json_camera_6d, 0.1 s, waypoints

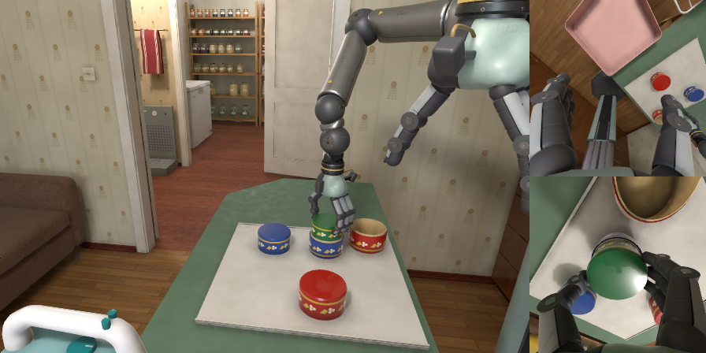R 179 125 970, -1 94 35, 64 27 -72, 80, tips 0 -50 144, 23 41 147, 0 48 147, -23 42 146. L 206 -7 367, 0 93 36, -63 -28 73, 126, tips 0 76 145, 23 -74 147, 0 -74 147, -23 -74 147. Base. Camera 564, 0 -93 -36
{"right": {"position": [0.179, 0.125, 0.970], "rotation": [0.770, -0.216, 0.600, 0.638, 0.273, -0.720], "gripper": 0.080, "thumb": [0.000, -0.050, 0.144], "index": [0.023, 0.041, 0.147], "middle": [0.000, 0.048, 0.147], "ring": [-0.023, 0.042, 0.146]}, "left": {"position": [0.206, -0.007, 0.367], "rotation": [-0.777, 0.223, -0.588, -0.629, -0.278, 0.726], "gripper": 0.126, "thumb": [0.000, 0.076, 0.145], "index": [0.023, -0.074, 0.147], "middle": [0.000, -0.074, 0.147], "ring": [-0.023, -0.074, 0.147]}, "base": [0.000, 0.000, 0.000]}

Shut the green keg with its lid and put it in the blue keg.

{"right": {"position": [0.178, 0.126, 0.971], "rotation": [0.771, -0.228, 0.595, 0.637, 0.275, -0.720], "gripper": 0.065, "thumb": [0.000, -0.036, 0.144], "index": [0.023, 0.034, 0.147], "middle": [0.000, 0.040, 0.147], "ring": [-0.023, 0.034, 0.146]}, "left": {"position": [0.206, -0.007, 0.367], "rotation": [-0.777, 0.222, -0.589, -0.629, -0.278, 0.726], "gripper": 0.126, "thumb": [0.000, 0.076, 0.145], "index": [0.023, -0.074, 0.147], "middle": [0.000, -0.074, 0.147], "ring": [-0.023, -0.074, 0.147]}, "base": [0.000, 0.000, 0.000]}
